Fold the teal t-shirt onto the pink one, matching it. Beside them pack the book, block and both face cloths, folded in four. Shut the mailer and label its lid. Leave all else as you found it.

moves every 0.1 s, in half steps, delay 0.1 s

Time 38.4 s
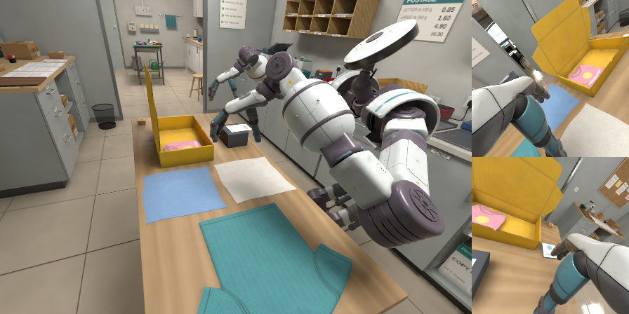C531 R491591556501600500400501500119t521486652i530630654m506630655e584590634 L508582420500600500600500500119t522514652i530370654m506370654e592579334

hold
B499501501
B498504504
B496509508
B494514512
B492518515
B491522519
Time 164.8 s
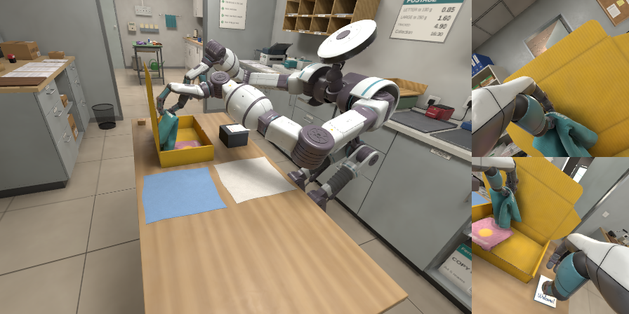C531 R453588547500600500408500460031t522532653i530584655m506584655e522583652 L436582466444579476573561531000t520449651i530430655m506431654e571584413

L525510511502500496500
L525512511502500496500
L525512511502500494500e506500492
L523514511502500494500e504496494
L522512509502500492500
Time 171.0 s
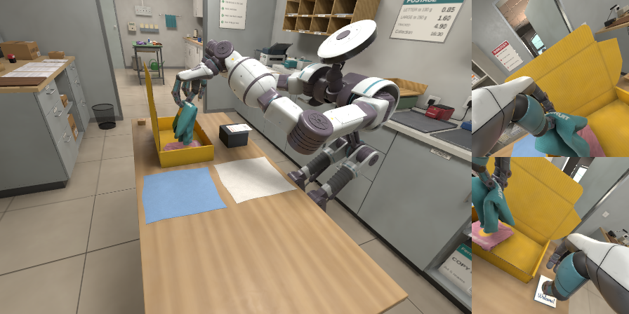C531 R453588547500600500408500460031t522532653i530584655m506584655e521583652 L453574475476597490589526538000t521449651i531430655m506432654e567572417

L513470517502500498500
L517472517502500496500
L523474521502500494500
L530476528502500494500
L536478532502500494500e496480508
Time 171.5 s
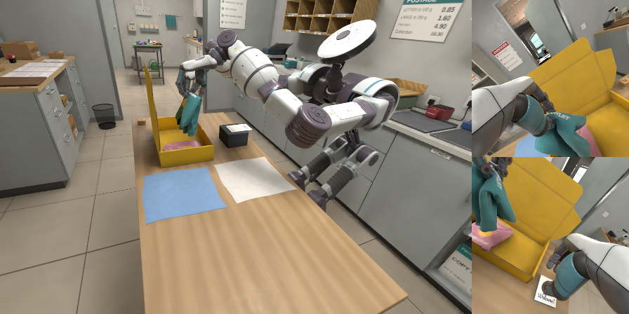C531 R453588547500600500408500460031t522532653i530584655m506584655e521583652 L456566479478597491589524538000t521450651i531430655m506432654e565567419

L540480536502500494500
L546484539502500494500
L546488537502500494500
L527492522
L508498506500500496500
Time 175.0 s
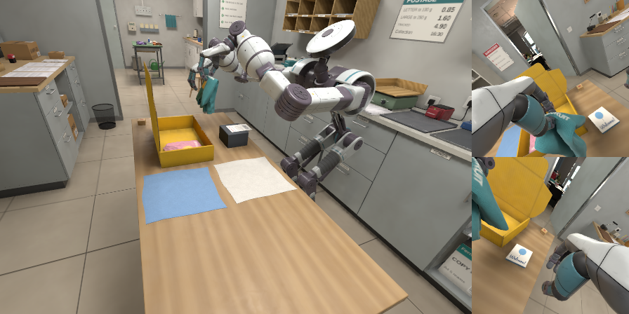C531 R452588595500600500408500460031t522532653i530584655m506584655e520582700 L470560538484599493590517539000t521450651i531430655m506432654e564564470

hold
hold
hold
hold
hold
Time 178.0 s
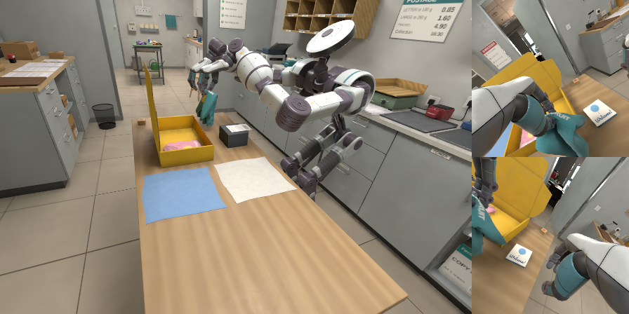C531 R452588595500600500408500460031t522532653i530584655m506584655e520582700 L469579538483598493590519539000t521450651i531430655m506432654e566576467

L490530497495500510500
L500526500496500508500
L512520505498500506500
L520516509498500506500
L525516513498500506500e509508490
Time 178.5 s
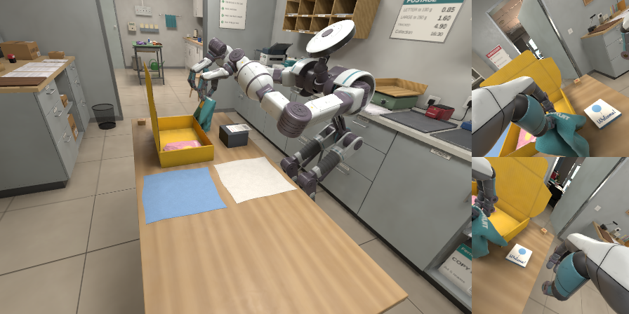C531 R452588595500600500408500460031t522532653i530584655m506584655e520582700 L468586538476597490589526538000t521450651i531430655m506432654e568581465

L529516514498500506500e509506490
L529516512498500504500
L527520510
L524522509
L523524511500500498500
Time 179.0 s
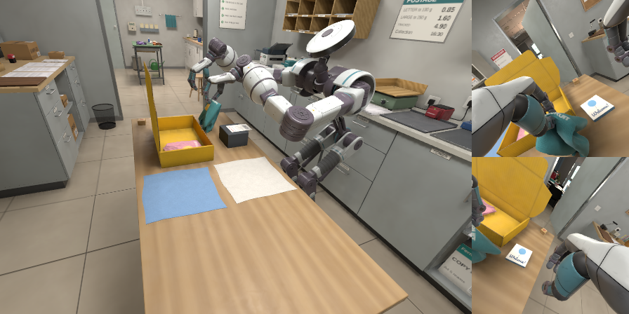C531 R452588595500600500408500460031t522532653i530584655m506584655e520582700 L475591541471595488587531537000t521450651i531430655m506432654e570584463

L525524511500500496500
L525526511502500496500
L523528511
L522528509500500498500e504510498
L520528509500500496500e504508498
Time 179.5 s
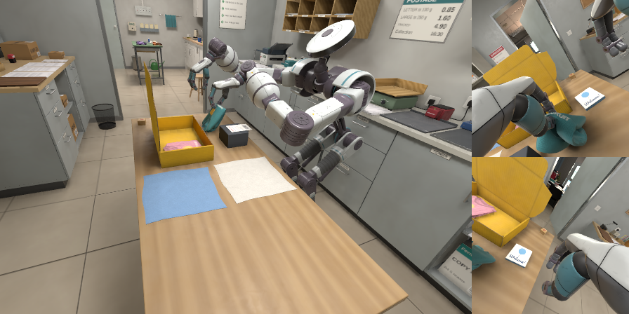C531 R452588595500600500408500460031t522532653i530584655m506584655e520582700 L482598544473596489588529538000t521450651i531430655m506432654e571589463

L516526507502500494500e504512500
L516530507502500494500e504516500
L514530507502500494500
L514532507502500492500
L512532505502500492500
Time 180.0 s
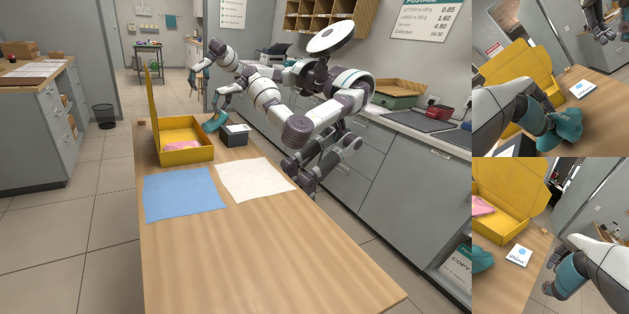C531 R452588595500600500408500460031t522532653i530584655m506584655e521582700 L487605546477597490589525538000t521450651i531430655m506432654e572593463

L512532505502500492500
L512532505502500494500
L510532505504500494500
L508534502504500492500e506514498
L506536502502500492500
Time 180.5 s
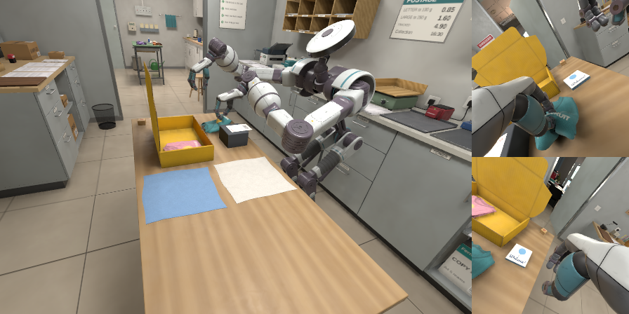C531 R452588595500600500408500460031t522532653i530584655m506584655e520582700 L490614548483598493591518538000t521450651i531430655m506432654e574599463

L506536502502500492500
L506534502504500492500
L504522500
hold
L500500500500500498500
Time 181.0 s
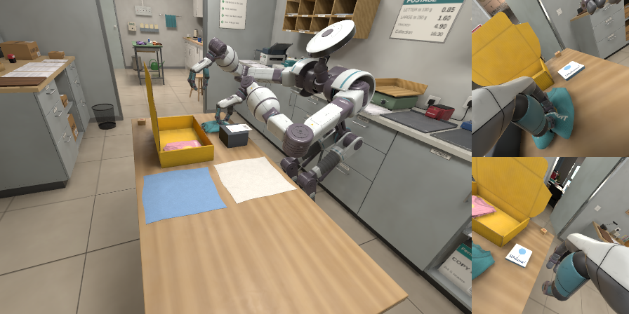C531 R452588595500600500408500460031t522532653i530584655m506584655e520582700 L492623549490599496591511539000t521450651i531430655m506432654e575603463

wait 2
L500502500
hold
Lt503483494i498515494m500505498
L502502502t502491498i499509497m500502499
R502500500498498500500t500499500i500501500m500501500 L504502502t501503500i499500499m500496500
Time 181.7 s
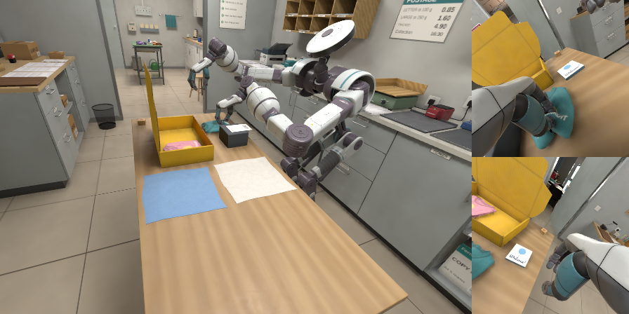C531 R452588595500600500408500460031t522532653i530584655m506584655e520582700 L492623549491599496592510539000t520450651i530430655m506432654e575603463

R504502498 L504500502t501508502i500497500m500494501
R504502498498498502500 L504500502m500496501
R506502496498498502500t500499500 L506500502t501509501i500494500m500493501
R506502496i500501500m500501500 Li500496500m500495501
R508502496498498500500t500499500 L504500502t501509500i500493500m500492500
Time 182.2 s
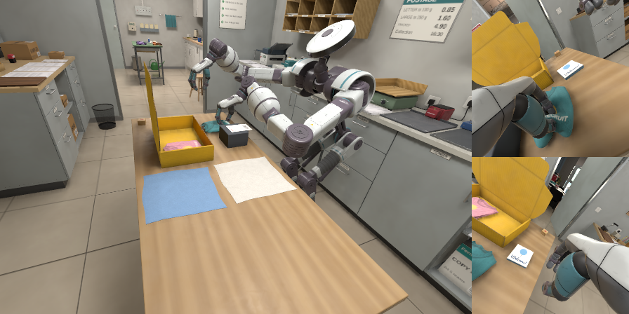C531 R453588595499600498409498458033t521532653i530585655m506585655e521583701 L493623549491599496592510539011t521458653i530426655m506426654e575603463

R508502496t500499500 L504500502t501505500i500497500m500496500
R510502497498498500500t500499500 L506500502t500507500i500494500m500494500
R512504495t500499500i500501500m500501500 L506500502t500504500i500495500m500495500
R512504493498498502500t500499500 L504500502t500504500i500492500m500492500
R512506493t500499500 L504500502t500501500
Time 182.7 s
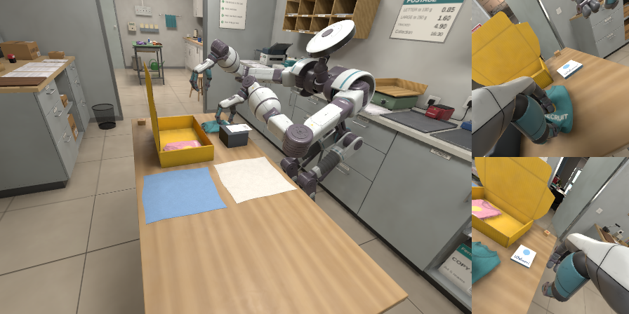C531 R456589593499600497410498457035t521530653i530586655m506586655e522583702 L495623550491599496592510539030t522467653i530418654m506417654e575603463

R514506493498498500500t500499500 L506498502t500503500i500493500m500493500
R521510489496496500500t500498500i500501500m500501500 L506492500t500503500i500498500m500495500e500490494
R527514484494492500500 L506480498504504502500i500501500m500499500
R538522474494490500500t500498500i500502500m500502500 L510464497506508502500t500502500i500501500m500502500
R550532463494490500500 L512452493506508502500
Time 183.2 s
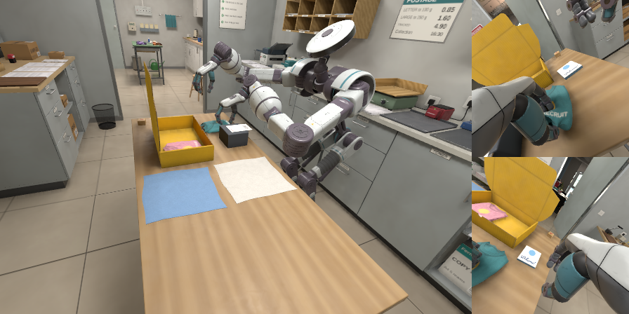C531 R460591591498600494411496455038t521529653i530587655m506587655e524585704 L496621550490599496592511539041t521471653i530411654m506409654e576602462

R554536459494488498500t500498500i500502500 L513448489506508502500t500502500i500499500m500501500
R554536459492488498500m500501500 L511456487506508502500
R550532461492490500500e506514502 L509470484506510502500e519488475
R546528465494492500500e502510500 L507486484506512500500e526496471
R542524466494494498500 L507498480506512500500e532506472
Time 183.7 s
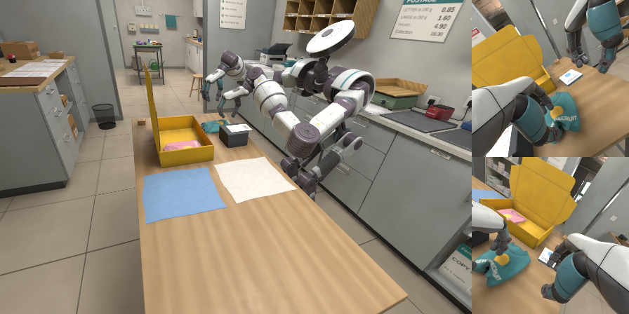C531 R475600580499599488416493446042t521527653i530589655m506589655e525590705 L499609548487599503595511531042t521473653i530411654m506411654e580599457

R540522468494494498500 L507502480508512500500e536512472
R538522470494494498500 L509500478508512502500e540510470
R536520472494492498500 L509500476508512502500
R534520472496494500500 L511502475508512500500
R534518472496494500500 L510500473508512500500
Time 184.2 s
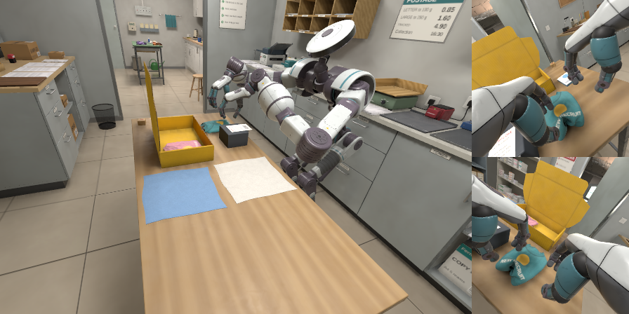C531 R486606571502598482420491441042t521527653i530590655m506589655e525594704 L501609542487599511597511520042t521473653i530411654m506411654e589601449

R527514476496494498500 L509502478506510502500
L505500488
hold
hold
hold
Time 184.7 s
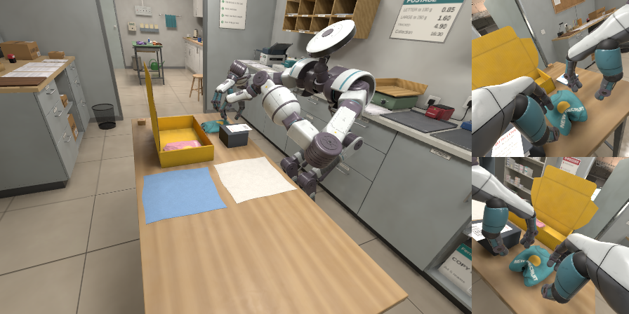C531 R491609566503598480422490438042t521526653i530590655m506589655e525596702 L503609538487598516598511514042t521473653i530411654m506411654e596603444

R509506490496502500500t501501500i500499500 L500506504504498502500
R515510481492506502500m500499500 L500510508506494504500
R517514479492508502500 L499516510506492506500t500496500i500502500m500501500
R513516481492508500500 L499516510506492506500t500499500i500501500
R513520483492506500500t500501500i500499500 L502518508506494506500t500497500i500502500
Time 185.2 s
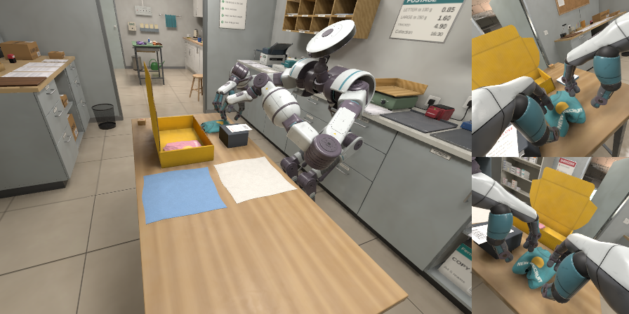C531 R494610563502597476420487442041t522527653i530589655m506589655e525599701 L503611540484597518597513518041t521472653i530411654m506411654e597606445

R511520487492506500500m500499500 L502520506506494506500t500501500i500501500m500501500
R509520490492508500500 L500522504506492506500
R506522492492506500500 L500522504504494504500t500501500e510516501
R504526494494504500500 L500526504502496502500e510514499
R502530498 L500528502502498502500e512516499
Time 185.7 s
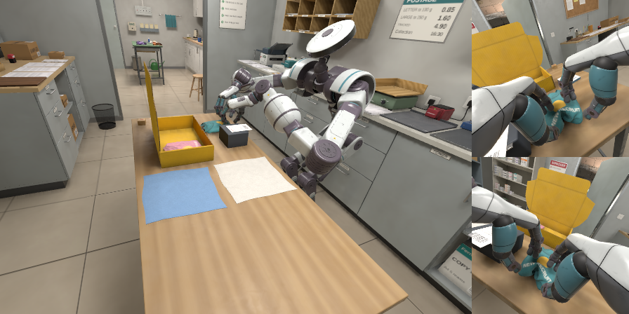C531 R496616559500595469416483448039t522528653i530588655m506588655e526604701 L503616542478595522595517525039t521472653i530413654m506413654e600612446

R500530498 L498530500
R500528498 L498528500
R500524500 L500522500
R500518500 L500518500
R500514500 L500514500
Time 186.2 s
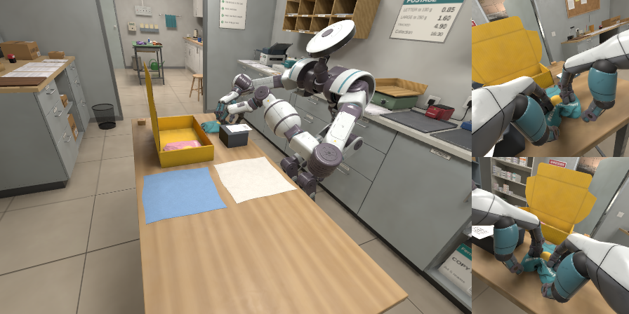C531 R497623559500595468416483449039t522528653i530588655m506588655e529608702 L503623542477595522595517526039t521472653i530413654m506413654e602616446

R500512500 L500512500
R498510500 L500508500
R498506500 L500506500i500499500
hold
hold
